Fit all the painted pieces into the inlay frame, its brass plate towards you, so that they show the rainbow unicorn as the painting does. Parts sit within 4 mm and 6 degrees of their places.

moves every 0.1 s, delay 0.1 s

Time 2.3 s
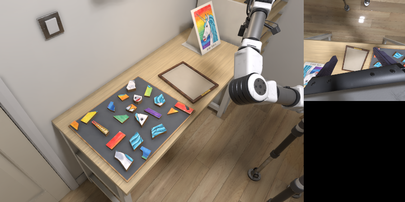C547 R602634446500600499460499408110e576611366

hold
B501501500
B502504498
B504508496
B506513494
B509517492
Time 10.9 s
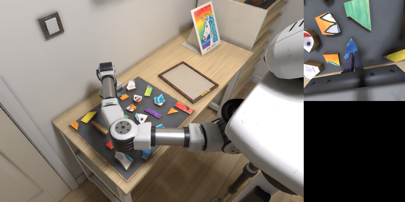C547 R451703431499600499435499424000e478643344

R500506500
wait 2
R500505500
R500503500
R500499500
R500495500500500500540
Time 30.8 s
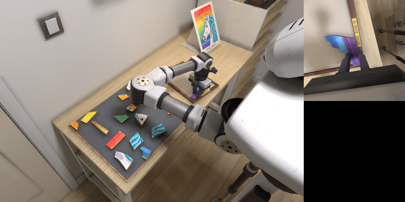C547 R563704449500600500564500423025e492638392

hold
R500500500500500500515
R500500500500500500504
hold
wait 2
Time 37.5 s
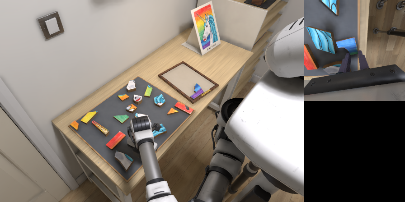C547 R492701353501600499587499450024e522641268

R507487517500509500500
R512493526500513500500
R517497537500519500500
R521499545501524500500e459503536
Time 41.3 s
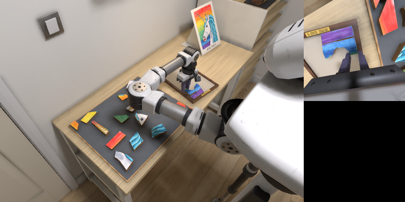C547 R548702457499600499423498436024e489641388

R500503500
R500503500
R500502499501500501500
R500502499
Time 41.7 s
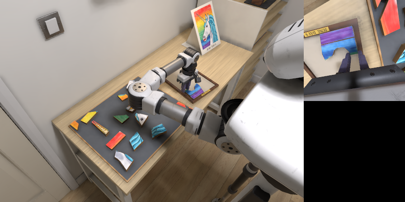C547 R548704457499600499423498436024e489642388

R500502500
R500502500
hold
hold
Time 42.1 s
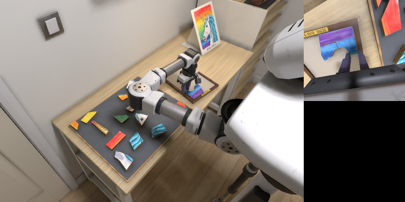C547 R548704457498600500423498436024e489642388

hold
hold
R500500500500500500514
R500500500500500500504
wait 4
R500499500
R500497500
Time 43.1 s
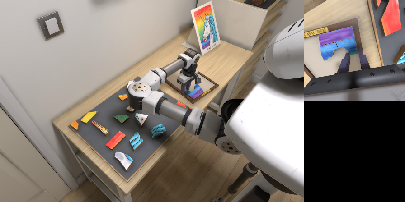C547 R548704457498600500423498436028e489642388

R500493500
R500487500
R498483499
R496481497500498500500
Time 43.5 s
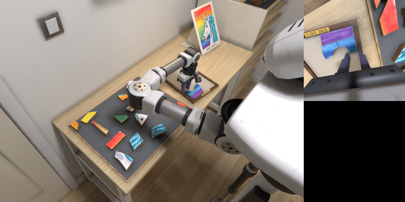C547 R548701457498600500423498436028e489640388

R489483493500496500530
R482488489500494500500
R473494484500492499500e488500473
R465498479500489499500e485505464
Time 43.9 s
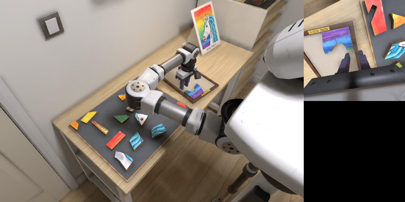C547 R544695454498600500426498432028e487637383

R456500474500486500500
R448500470500483500500
R443500466499482500500
R441500465499481500500
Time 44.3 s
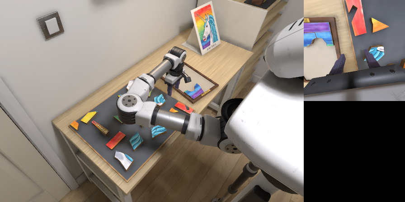C547 R527694444499600500440499420058e481638366

R441500465500481500500
R441500465500481500500
R440500464500481500500
R440501465499481500500
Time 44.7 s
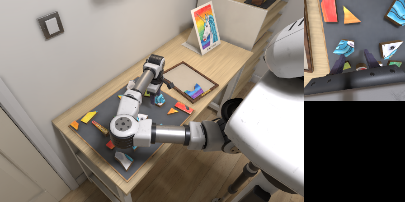C547 R503694430500600500464500407058e478638342

R442502466499481501500
R446503468499482501500e506504467
R452504471500484500500
R459506476500487500500
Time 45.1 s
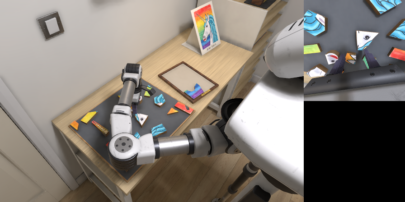C547 R479695416499600499490499401058e480638325

R469507482500490500500
R478506487500493501500
R486504492500496501500
R493502496500498500500
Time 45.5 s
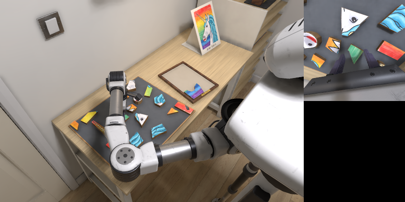C547 R465697408500600499505499400058e482640318

R498501499
hold
hold
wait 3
R500501500
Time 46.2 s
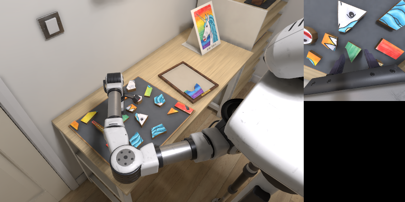C547 R464698407500600499507499400058e482640318

R500502500500500501500
R500505500
R500508500
R500510500
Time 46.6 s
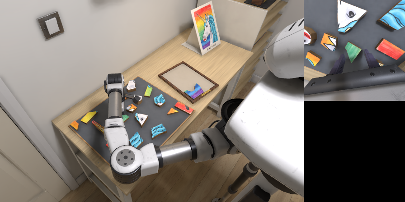C547 R464699407499600499507499400058e482641318

R500510500
R500510500
R500509500
R500506500
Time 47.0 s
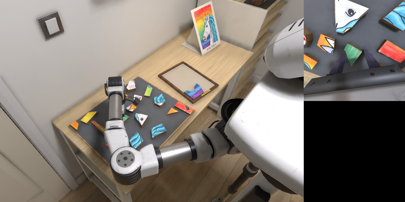C547 R464703407499600499507499400058e482643318

R500503500
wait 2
R500500500500500500460
R500500500500500500460
R500500500500500500460
hold
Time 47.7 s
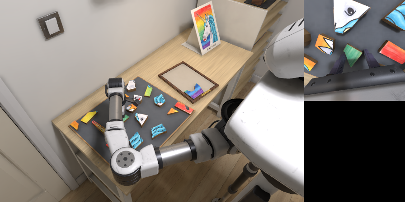C547 R464705407499600499507499400058e482643318

hold
R500500500500500500460
R500500500500500500490
R500500500500500500490
R500500500500500500490
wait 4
R500498500
R500496500
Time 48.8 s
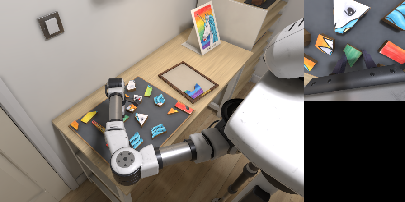C547 R464705407499600499507499400048e482643318

R500490500
R500484500
R503481502500502500500
R507481505500504500500
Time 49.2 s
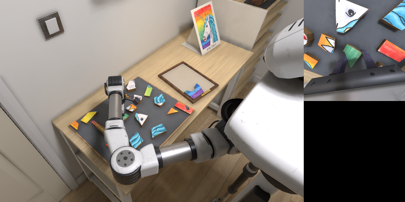C547 R464701407499600499507499400048e482642318

R514486510500508500500
R520492515500513500500
R530497522500519500500
R538499527500524500500
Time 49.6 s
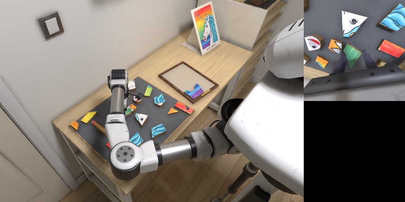C547 R469695411499600499496499400048e482638320

R546500533500528500500
R551500537500532499500e493504538
R555500540500534499500e494505545
R556500540500534500500
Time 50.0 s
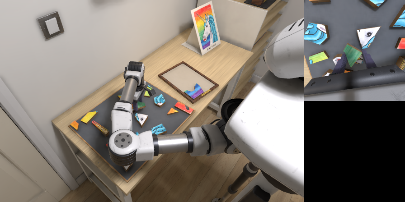C547 R487695423499600499459499409048e479638332

R557500540500534500500
R557499541500535500500
R556500541500535499500
R555501540500534499500
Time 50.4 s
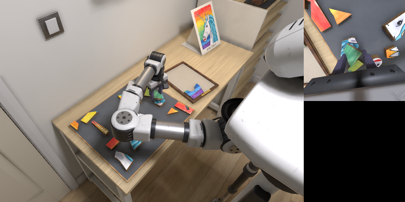C547 R510695440499600499420499439048e479638354

R553503538501533500500
R550505535501531500500e517507552
R543508531501526500500
R535510526500521500500
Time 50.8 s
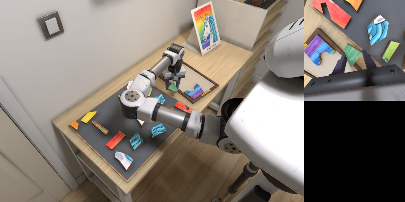C547 R532696455499600499402499482048e484639377

R525509519500516500500
R518507513501511500500
R510505507501506499500
R505502503500503499500
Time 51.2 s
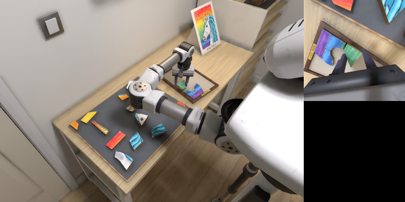C547 R543699464499600500400499507048e490641390

R501501501500501500500
R500500500
hold
hold
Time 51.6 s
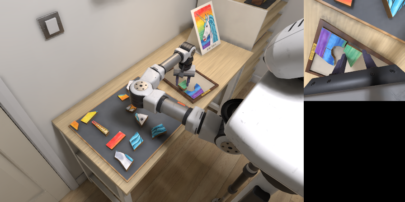C547 R545700465499600500400499510048e491642391

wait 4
R500501500499500501500
R500502500
R500503500
R500504500
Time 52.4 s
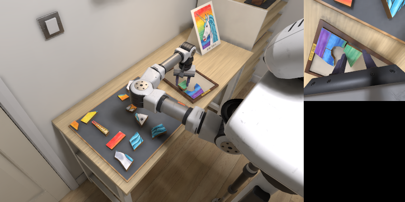C547 R544701465498600499400498509048e491642391

R500505500
R500506500
R500506500
R500504499501500500500
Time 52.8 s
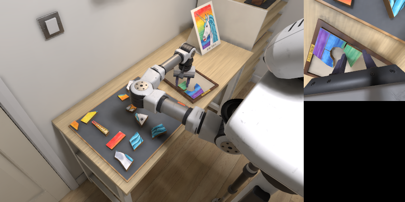C547 R544702465498600499400498509048e491643391

R499503499502500499500
R499502499
R499502500
R500502500
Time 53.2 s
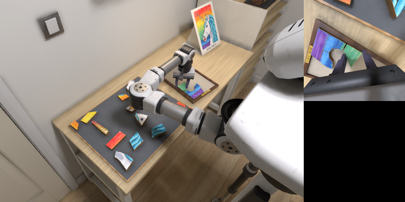C547 R544704464499600501400499509048e490644390

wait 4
R500500500500500500515
R500500500500500500504
hold
hold
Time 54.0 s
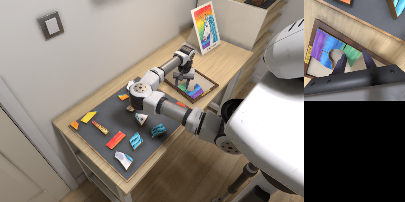C547 R544704464499600501400499509048e490644390

hold
hold
R500499500
R500497500
R500492500
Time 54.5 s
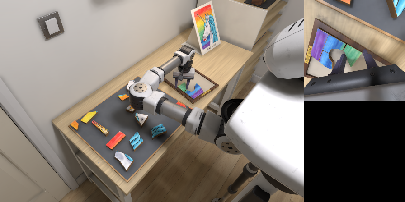C547 R544704464499600501400499509052e490644390

R500486500
R498481499500499500500
R495480499500496500500
R491483499500492500540
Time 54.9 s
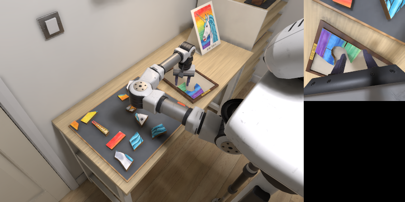C547 R544698464499600501400499508052e490641390

R485490498500487500540
R477495497500481500540
R469499496499475500540
R464500495499470499540
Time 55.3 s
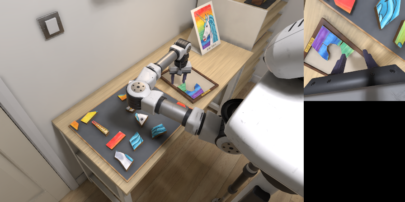C547 R536694463499600501401499487057e488639386

R459500494499465499530
R455500494500463500500
R454500494500462500500e491502477
R455501494500463500500
